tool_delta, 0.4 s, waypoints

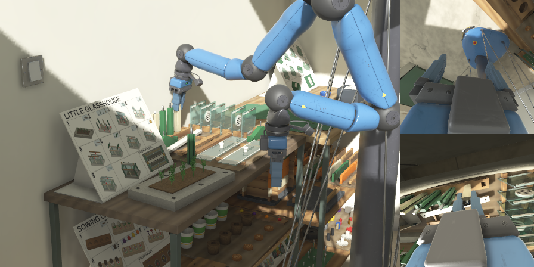R -87 599 2461, -15 98 9, 49 0 87, 19. L 215 600 1655, 0 100 0, 8 0 100, 94. Base. Camera 734, 0 28 96, 100 -1 0

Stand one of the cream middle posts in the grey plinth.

R505501467500500500481 L500500500 B500500500
